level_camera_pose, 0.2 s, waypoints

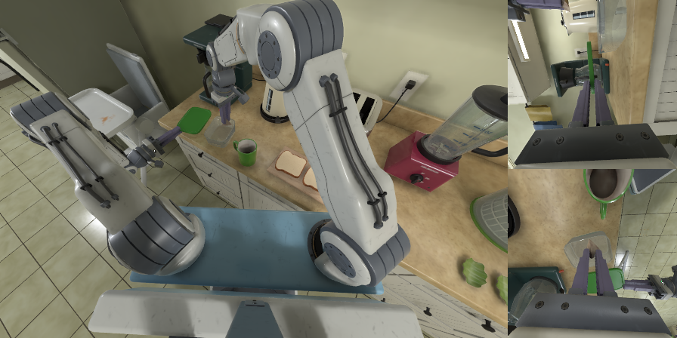R -111 471 511, -11 99 10, -66 0 -75, 11. L -326 538 516, 64 0 77, 0 100 0, 8. Camera 621, 0 86 51, 100 0 0
R472618378489599510434500425011 L418635379564500577500600500008

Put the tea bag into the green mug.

R485618365495600504434500425011 L418635379564500577500600500000
